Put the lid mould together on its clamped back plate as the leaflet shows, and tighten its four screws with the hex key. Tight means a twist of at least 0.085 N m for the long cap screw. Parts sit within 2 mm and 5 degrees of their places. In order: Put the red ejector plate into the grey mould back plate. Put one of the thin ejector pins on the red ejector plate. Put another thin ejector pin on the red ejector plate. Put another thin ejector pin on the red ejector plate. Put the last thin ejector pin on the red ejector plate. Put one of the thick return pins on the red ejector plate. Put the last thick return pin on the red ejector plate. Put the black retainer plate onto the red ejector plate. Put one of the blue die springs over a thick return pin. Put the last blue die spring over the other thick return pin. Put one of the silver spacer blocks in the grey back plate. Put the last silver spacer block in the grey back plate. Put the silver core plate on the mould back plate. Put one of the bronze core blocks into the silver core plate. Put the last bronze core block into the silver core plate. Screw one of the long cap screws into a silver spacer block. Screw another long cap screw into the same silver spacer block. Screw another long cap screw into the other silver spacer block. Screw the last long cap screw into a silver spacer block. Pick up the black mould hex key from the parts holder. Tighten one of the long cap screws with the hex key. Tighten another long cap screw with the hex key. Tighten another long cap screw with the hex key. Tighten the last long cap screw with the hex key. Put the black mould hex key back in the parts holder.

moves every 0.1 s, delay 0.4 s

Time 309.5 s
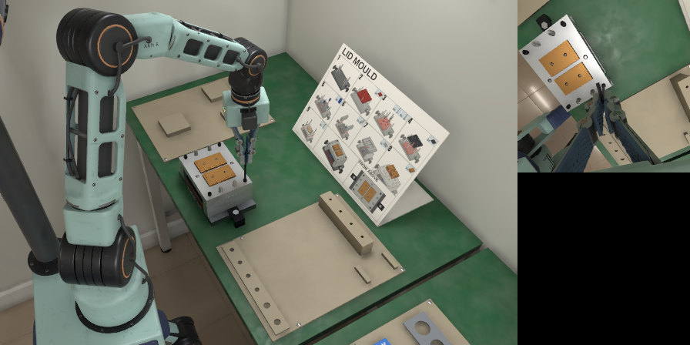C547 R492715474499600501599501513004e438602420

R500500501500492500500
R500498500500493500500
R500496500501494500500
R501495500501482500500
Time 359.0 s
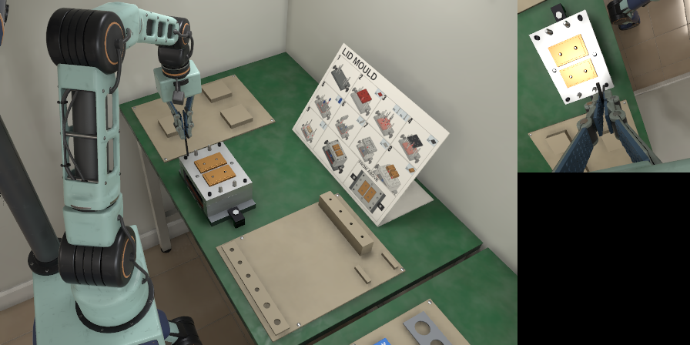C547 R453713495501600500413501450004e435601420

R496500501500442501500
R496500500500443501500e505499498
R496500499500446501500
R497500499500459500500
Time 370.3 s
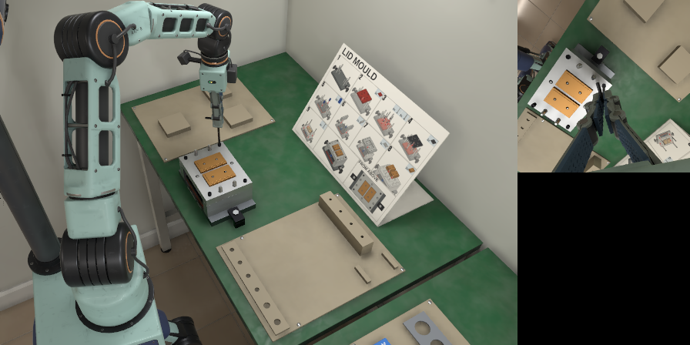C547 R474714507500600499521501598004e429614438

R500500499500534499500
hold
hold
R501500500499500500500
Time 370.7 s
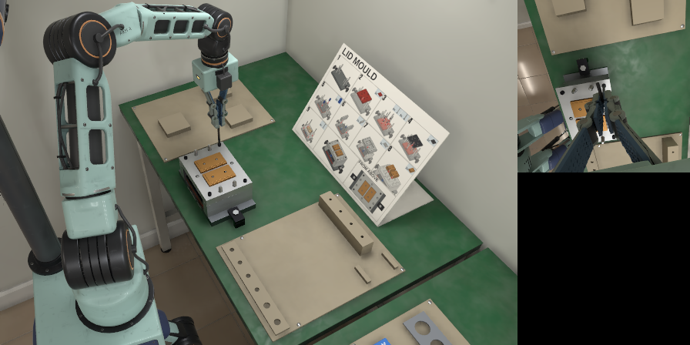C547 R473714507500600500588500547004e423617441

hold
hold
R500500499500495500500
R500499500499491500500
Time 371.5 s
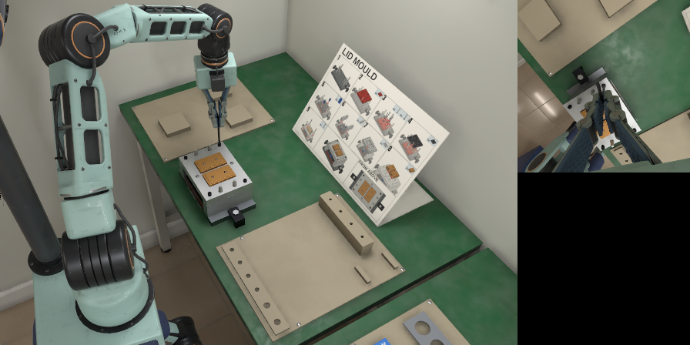C547 R473714507500600500598500522004e421618442

R500499500500454501500e509493495
R499499500500447501500
R499500499500443501500
R500500499500443501500
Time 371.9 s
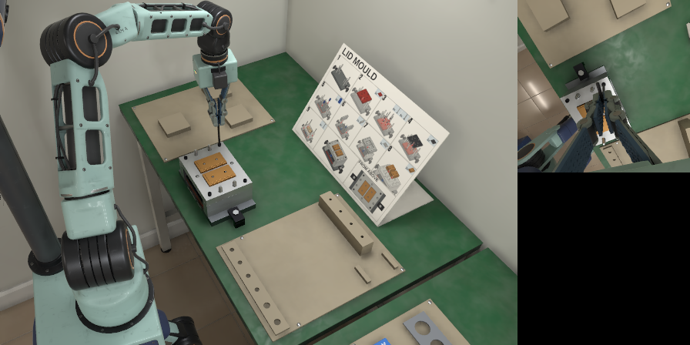C547 R474712507500600499592500539004e422617441

R501500499500443501500
R501500499500442501500e512496494
R501500499500444501500
R501500500500443501500
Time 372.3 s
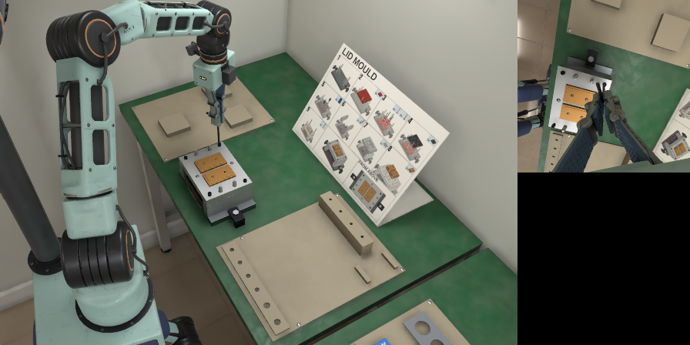C547 R473712507500600499539501592004e427613438

R502499500500442501500
R502500501500443501500
R502500502500443500500
R502500502500443500500e509499497
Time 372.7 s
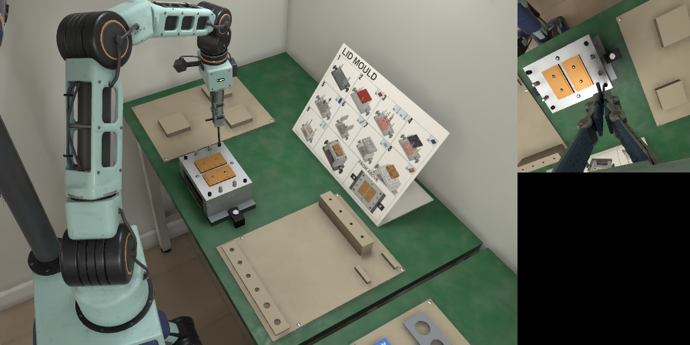C547 R474712506500600499456501590004e433611435

R501500502500442501500
R500500503500442501500
R500500503500443500500
R499500503500443500500
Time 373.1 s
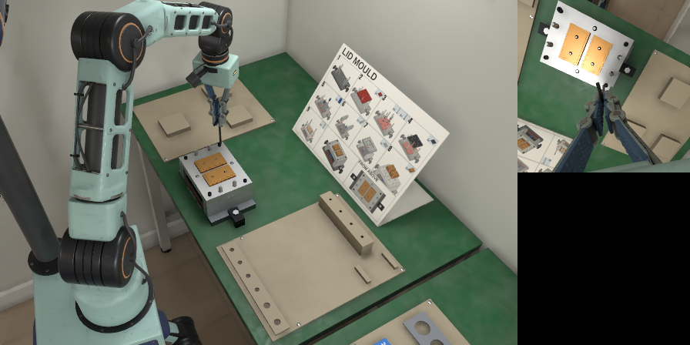C547 R475712507501600499403501524004e439610433

R498500503500442501500e510501499
R498500503500443501500
R497500502500442501500
R496500501500443500500
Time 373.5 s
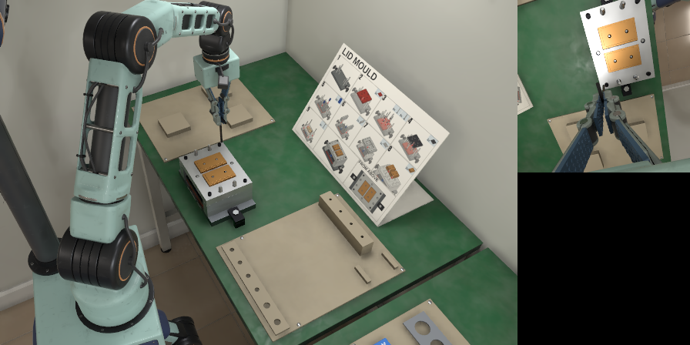C547 R475712508501600500419501441004e444610432

R496500500500442500500
R496500499500445501500
R497500498500458501500
R498500499500474501500e502499499
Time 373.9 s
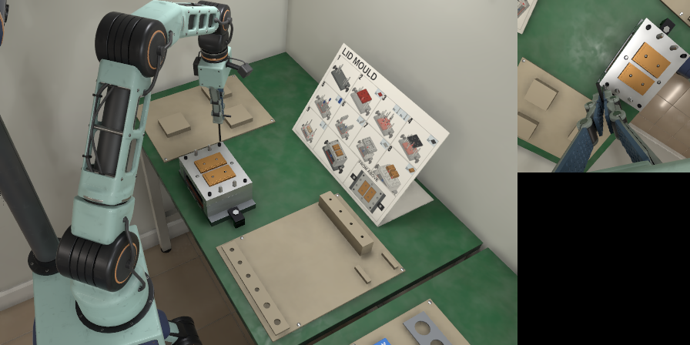C547 R474712509501600500493500400004e449610431

R499500500500487500500
hold
hold
hold
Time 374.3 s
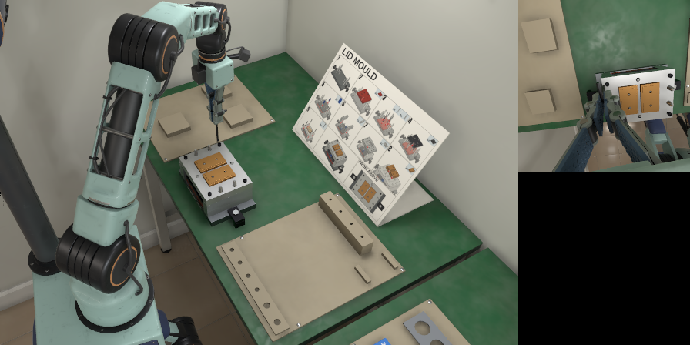C547 R472712509500600500565500424004e454610429

R503500496
R505501493
R504501494501500500500
R501502498
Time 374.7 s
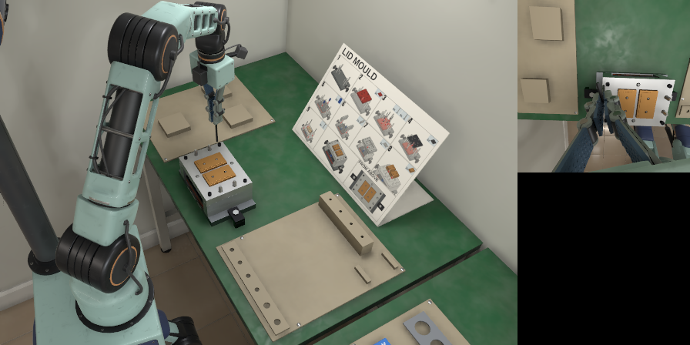C547 R472712509500600500573500432004e453610429

R500504500
R500505500
R500504500499505500500
R500501500499514500500
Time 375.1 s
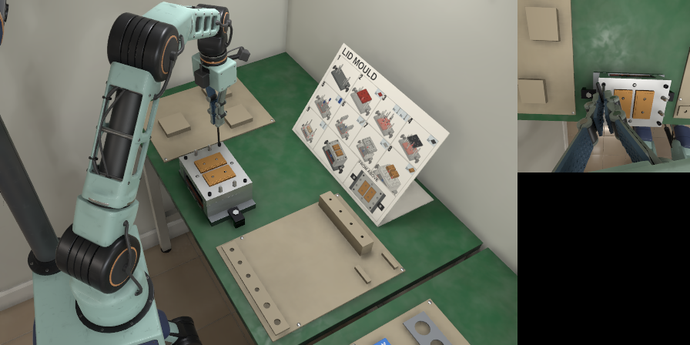C547 R474712507500600501573500432004e454609427

R499501500500532500500
R499502499500548499500
R499502500499556499500
R500502500499558500500
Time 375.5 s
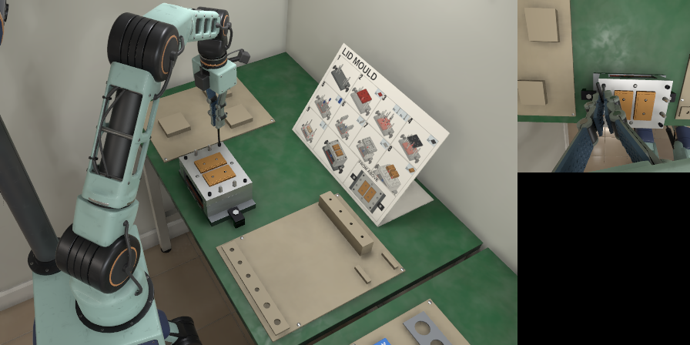C547 R474714507501600501571500429004e454609428

R500502500500558500500
R500501500500558499500e485502506
R500501500499558499500
R500502500499557500500
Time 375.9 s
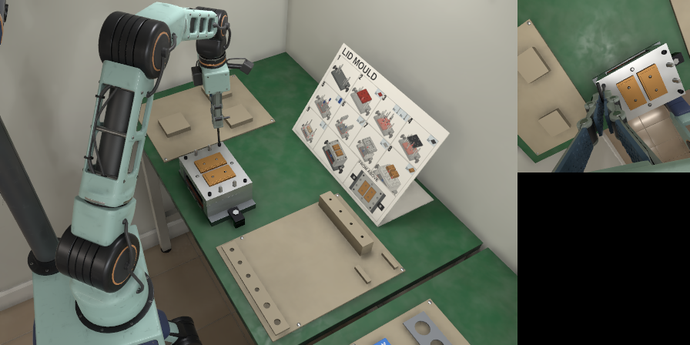C547 R473714507502600501515501401004e450609429

R500501499500558500500
R500501499500557499500
R500501500499557499500e485503508
R500501500499558499500
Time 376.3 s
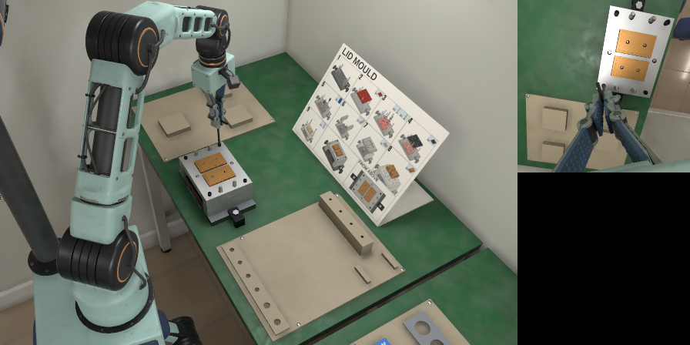C547 R473714507502600500434501425004e444610431

R500501499499557499500
R501501499500557499500
R501501499500557500500
R501501499499558500500e486507508
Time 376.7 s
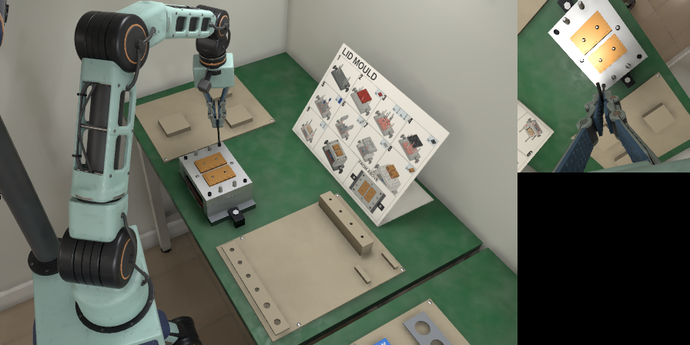C547 R473714507501600500400501503004e439610433

R500501499499558499500
R500501499499557498500
R500501499499557499500
R501501499499558499500
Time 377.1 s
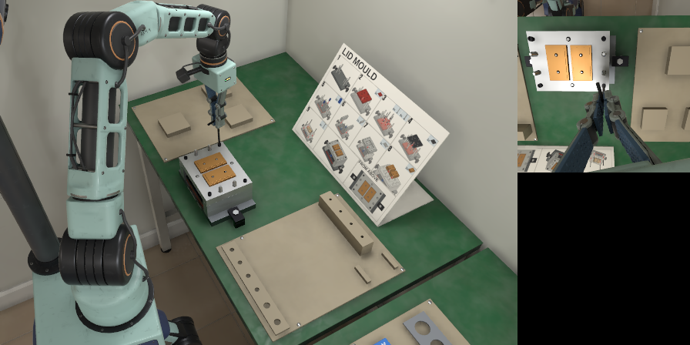C547 R473714507501600500438501578004e435611436

R500501499499558499500e484508508
R500501499500557499500
R500501499500558499500
R500501499499553499500
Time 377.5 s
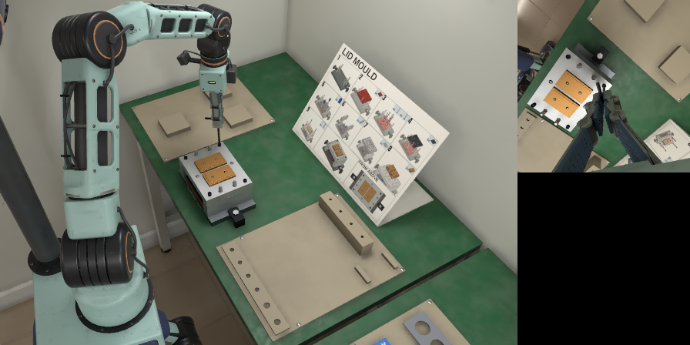C547 R473714507500600499520501598004e429614438

R500501500499534499500
hold
R501501499499502500500
hold
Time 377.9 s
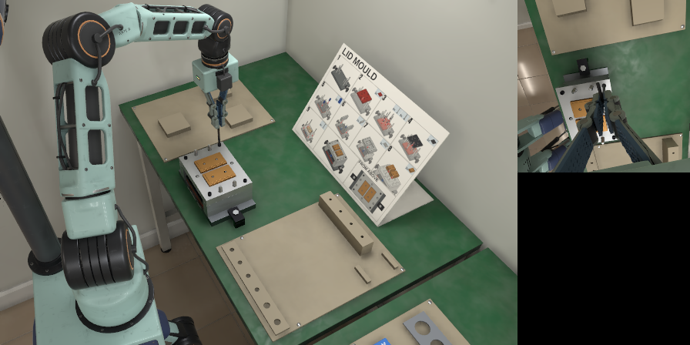C547 R473714507499600501588500548004e423617441

hold
R500500499499494500500e498502502
R500499499499490500500
R500497499499493500500
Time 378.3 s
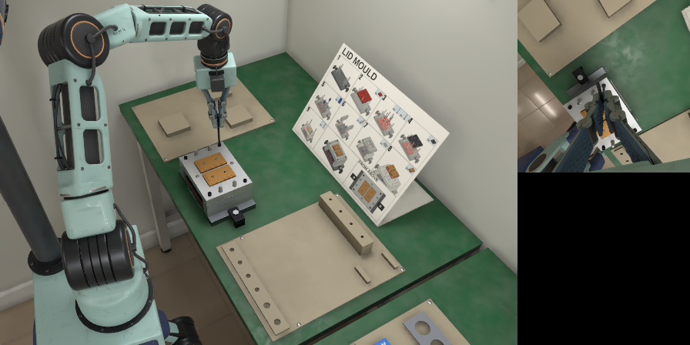C547 R473714507500600500598500519004e420618442

R500495499499494500500
R500495500499482500500
R500496501500466500500
R500498500500453501500
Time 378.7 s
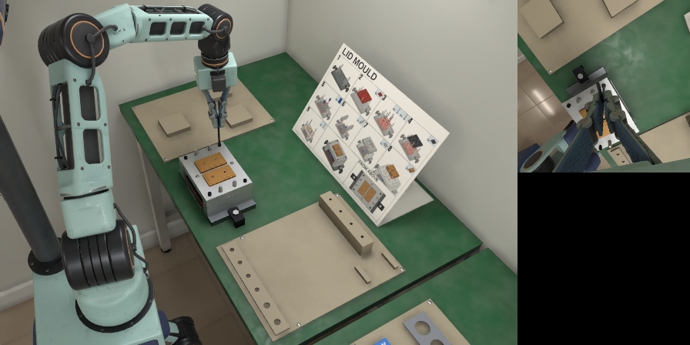C547 R473714507500600500597500526004e420618442

R499499499500447501500
R500500500500444501500
R500500499500443501500e511494494
R501500499500444501500
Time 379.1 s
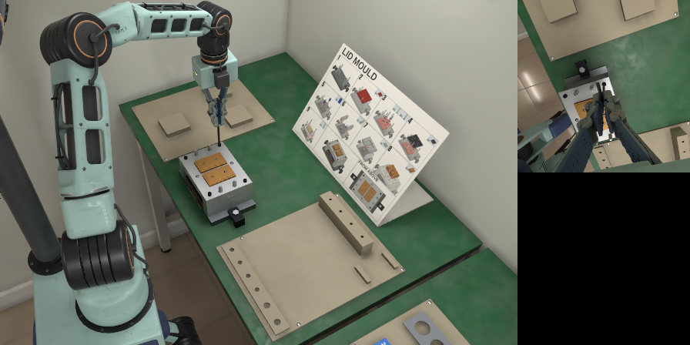C547 R474712507500600499585500552004e422616441

R500500499500443501500
R501500500500442501500
R501500500500442501500
R502499500500442501500
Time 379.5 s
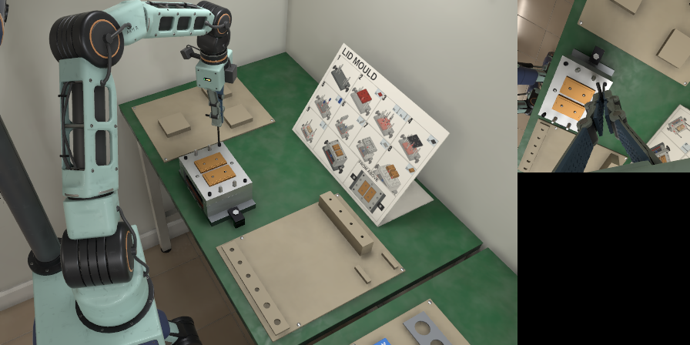C547 R473712506500600499519501598004e428613438

R502500500500442501500e510498496
R502500502500443501500
R501500503500442500500
R502500502500443500500
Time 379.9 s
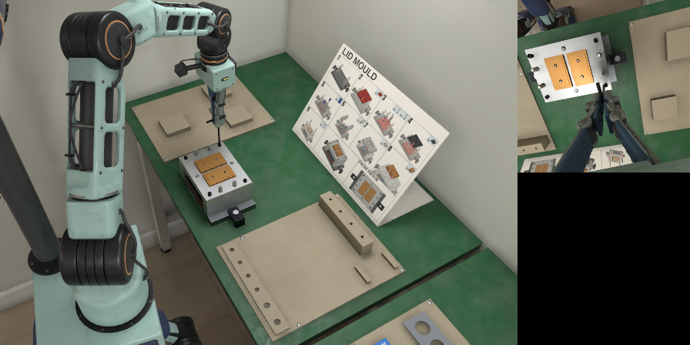C547 R474712506501600499437501578004e434611435

R501500502500443501500
R500500503500444501500
R499500503500443501500e510501498
R498500503500443500500
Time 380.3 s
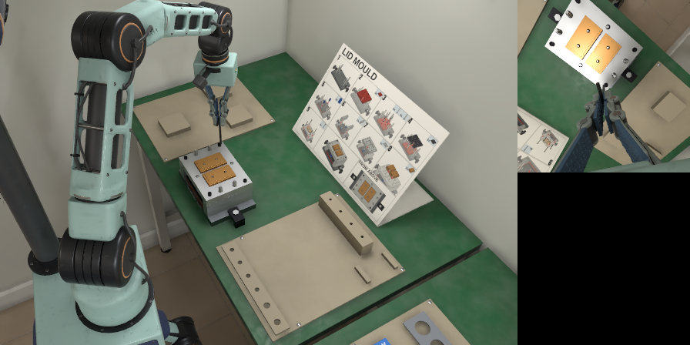C547 R475712507501600499400501502004e439610433

R497501503500442500500
R496500502500442501500
R496500501500442501500
R496500500500443501500
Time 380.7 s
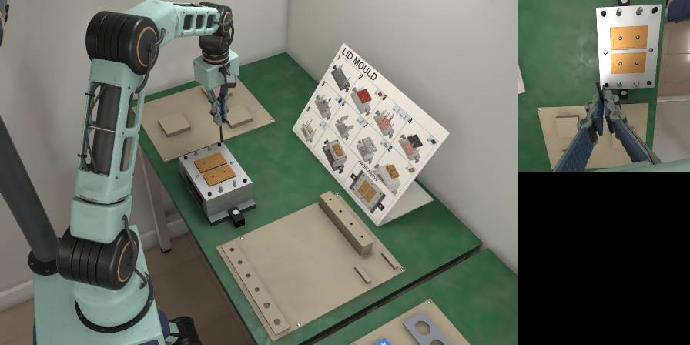C547 R475712508501600500433501425004e445610432

R496500499500445501500e508499497
R497500499500459500500
R498500499500474500500
R500500499500488500500
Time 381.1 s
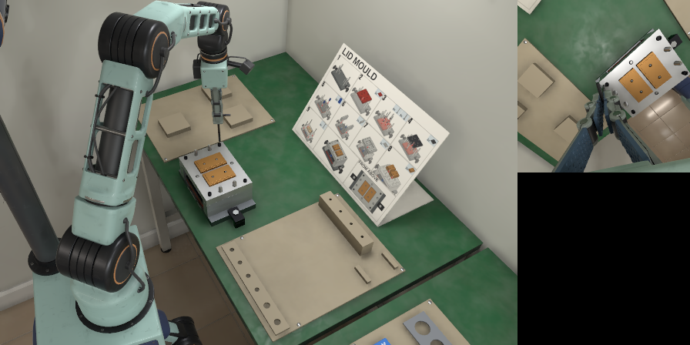C547 R473712509501600501514501401004e450610430

hold
R500500500500499500500
hold
R500500500
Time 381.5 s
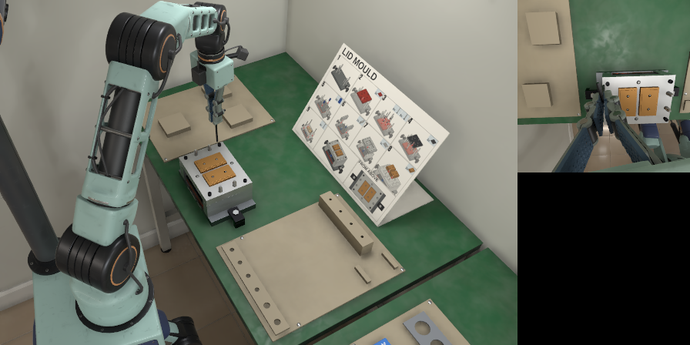C547 R472712508501600501570500429004e453610429

R500500499
R502500497500499500500
R505501494500497500500
hold
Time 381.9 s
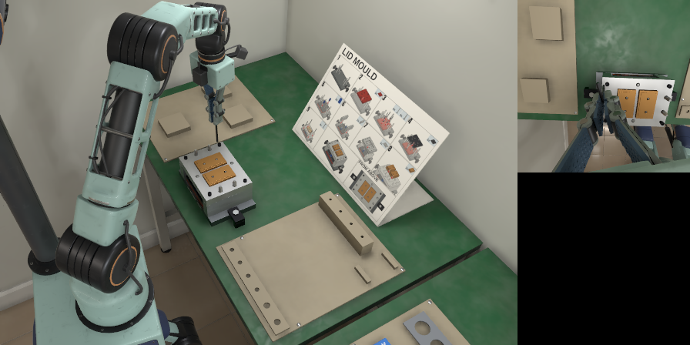C547 R472712508500600501573500432004e453610429

R501502499
R500504500
R500506500500501500500
R500504499500505500500
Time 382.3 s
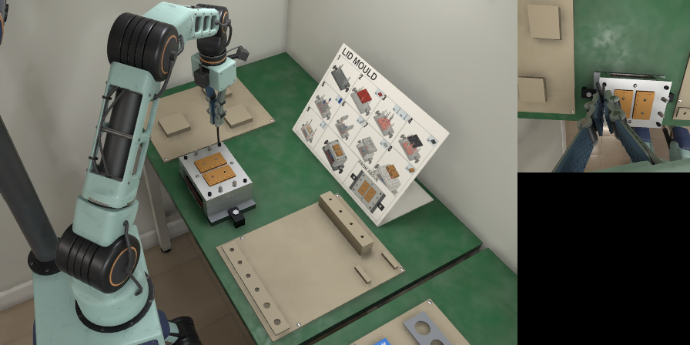C547 R473713507500600501575500434004e454609428

R499501499500513500500
R499502500500532500500
R499502500500549500500
R500502500499555500500
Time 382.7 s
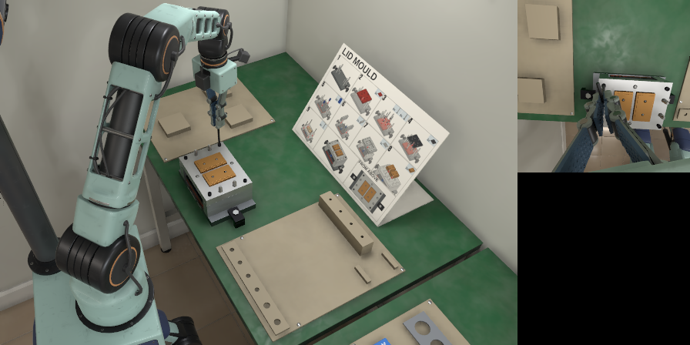C547 R473714507500600501574500433004e454609428

R500502500499558500500
R500502500500559499500e484501506
R499502500500558499500
R500502500499558499500
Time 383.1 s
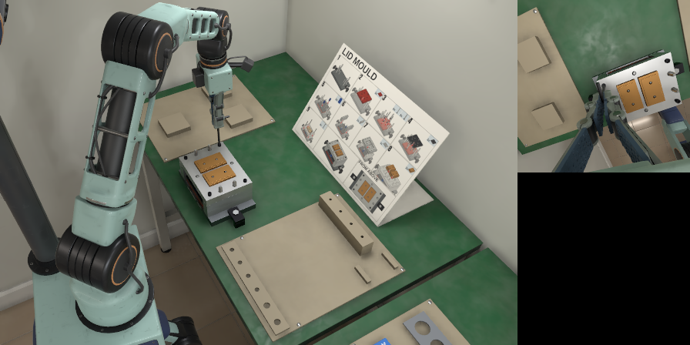C547 R473714507501600502529501404004e451609428

R500502500499558500500
R500502500500559500500
R500501499500559499500e485503507
R500501500499557499500
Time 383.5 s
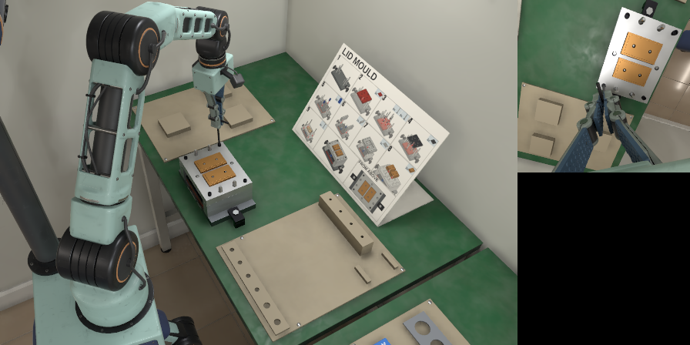C547 R473714507502600501445502416004e446609430

R500501500499558499500
R500501499500557499500
R500501499500558499500
R500501499499558500500e486506509
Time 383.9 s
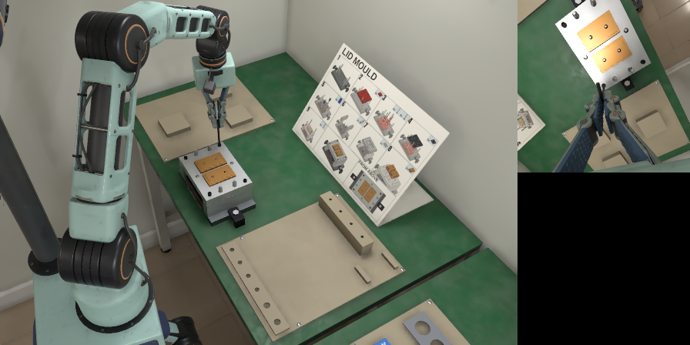C547 R473714507501600500401501490004e440610433

R500501499499558500500
R500501499499557499500
R500501499499558499500
R500501499500558500500
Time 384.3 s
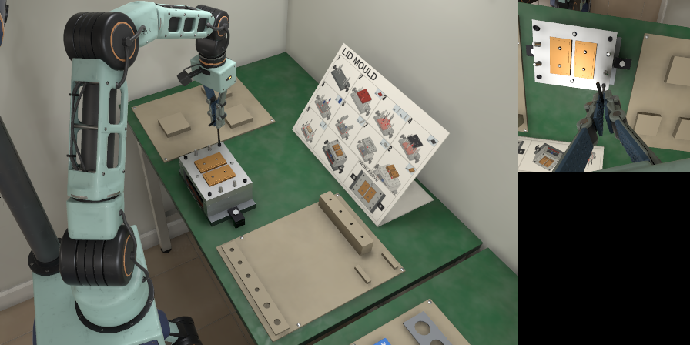C547 R473714507501600500428501569004e435611435

R500501499500558499500e485508508
R500501499499557499500
R500501500499557499500
R500501499499558499500
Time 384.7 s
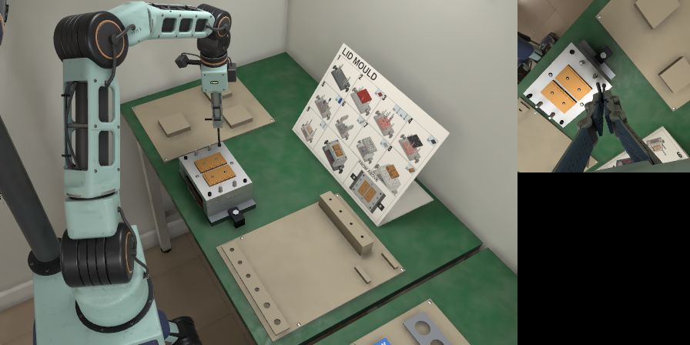C547 R473714507500600499507501600004e430613438

R500501499499553499500e484509508
R500501499499534499500
hold
hold
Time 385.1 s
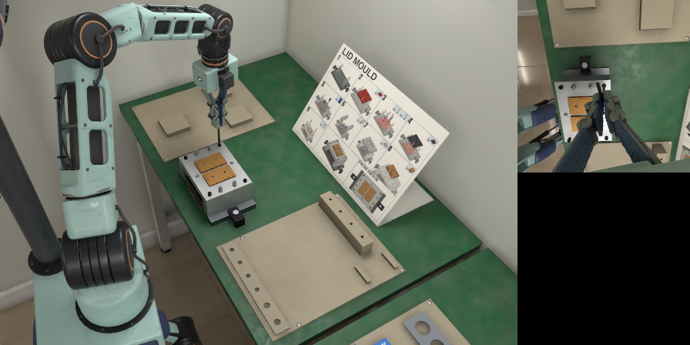C547 R473714507499600500581501559004e424616441

hold
R500500499499495500500
R500500499499491500500
R500497499
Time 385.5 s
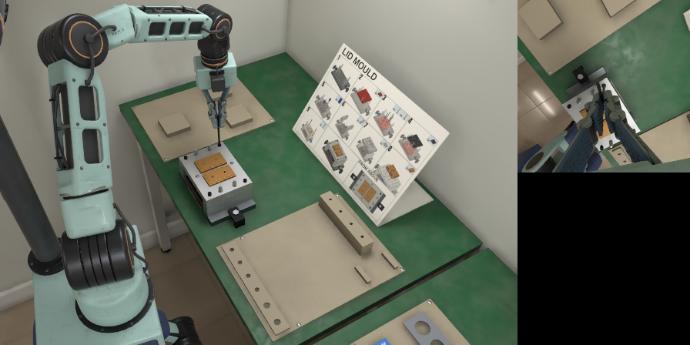C547 R473714507500600500598500522004e420619443

R500495499500495500500
R500494500499481501500
R500496501499465501500
R501499501500454501500
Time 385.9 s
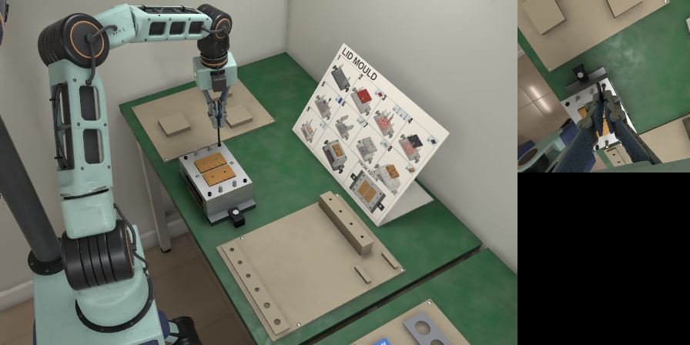C547 R473714507500600500596500530004e420618442

R499500499500446501500e510493493
R499499499500443501500
R500500499500443501500
R501500499500442501500
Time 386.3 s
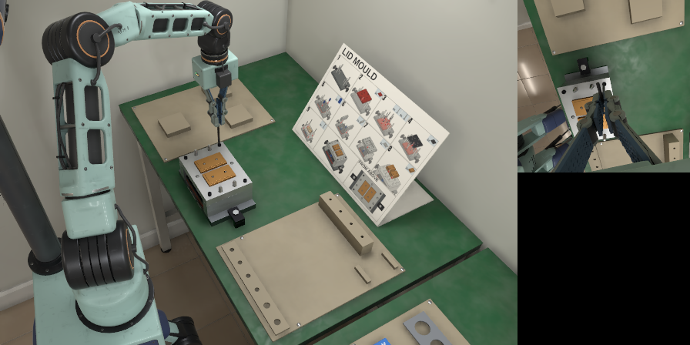C547 R473713507500600498579501562004e423617441

R501500499500443501500
R501499500500443501500e510495494
R501500500500442501500
R501500500500442501500
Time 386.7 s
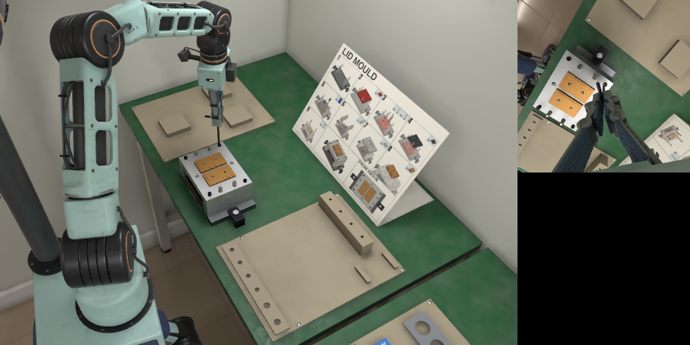C547 R473713506500600498505502600004e428614438

R502500500500443501500
R502500501500443501500
R502500503500442501500
R501500503500443501500e510499497
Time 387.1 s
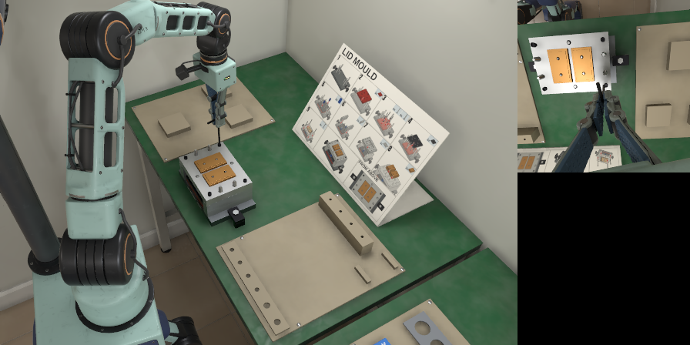C547 R474713506501600499427502568004e433611435

R500500503500443500500
R499500503500442500500
R499500503500443501500
R499500503500442501500
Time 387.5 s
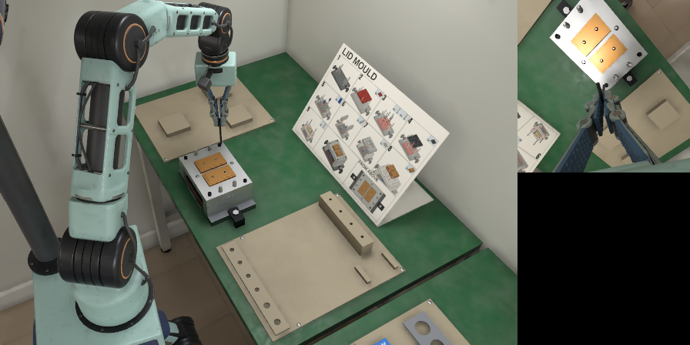C547 R475712507501600500401501488004e440610433

R498500503500443501500e509501497
R496500502500442501500
R495501501500443500500
R496500499500444500500
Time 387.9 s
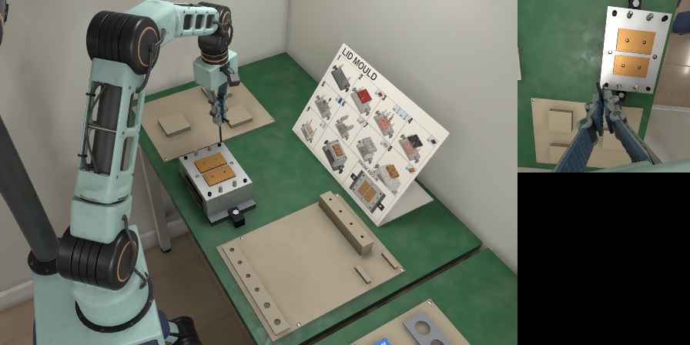C547 R474712508501600500445501417004e445610432

R496500499500445501500
R498500499500459501500
R499500499500474501500
R499500499500487501500
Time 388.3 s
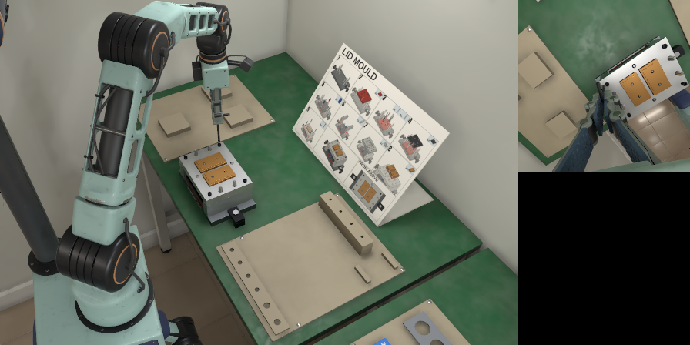C547 R473713509501600501529501404004e449610430

R500500500500496500500
R499500500
hold
R500500499
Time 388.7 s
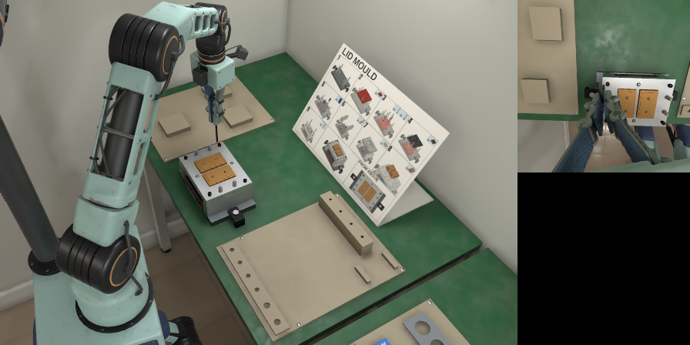C547 R472712508500600501574501433004e454610429

R503500497500498500500
R505501494500497500500
hold
R502502499
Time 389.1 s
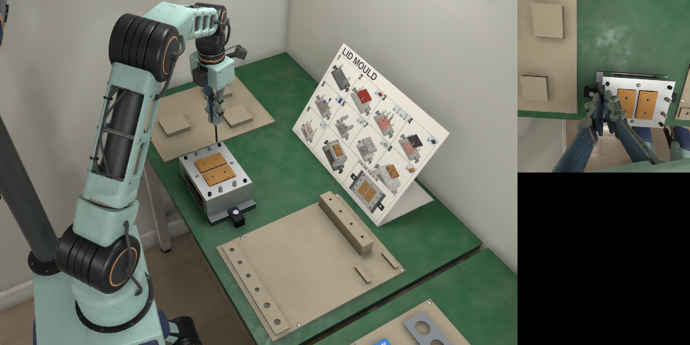C547 R472712508500600501575501434004e454610428

R501504500
R500506500
R499504499500505500500
R499501500500514500500e493499502
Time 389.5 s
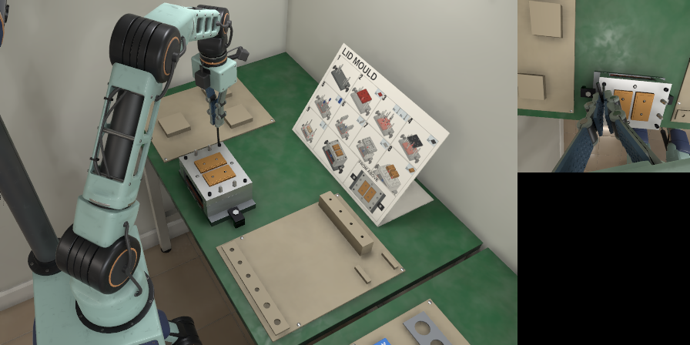C547 R473713507500600501577501436004e454609427

R499502500500532500500
R499502500499548500500
R499502500500556500500
R499502500500557499500
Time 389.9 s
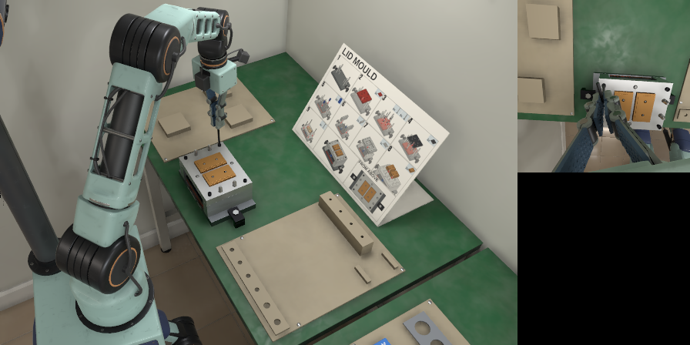C547 R473714507501600501573501431004e454610428

R500502500499557499500
R500502500499558500500e486502508
R500502500500559500500
R500502500500559499500
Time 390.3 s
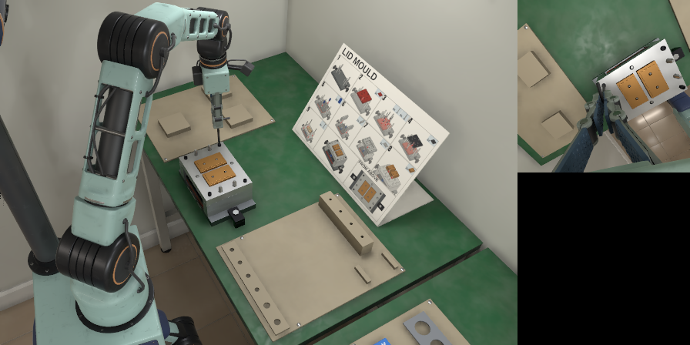C547 R473714507501600502510501400004e450609429

R500501500499559499500
R500501500499558500500
R500501499500559499500e486504507
R500501499500557499500
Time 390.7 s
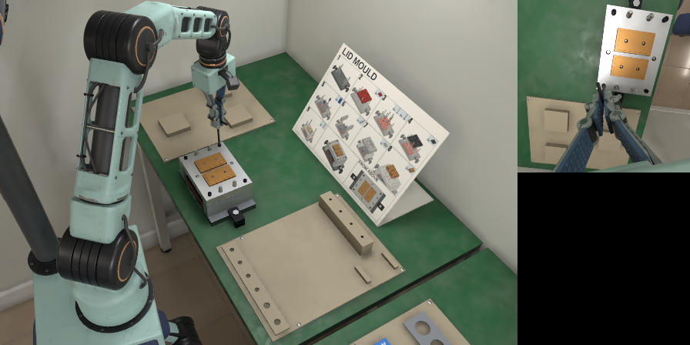C547 R473714507501600501430502428004e444609431

R500501499499558499500
R501501499499558500500
R500501499500557500500e486505508
R500501499500557499500
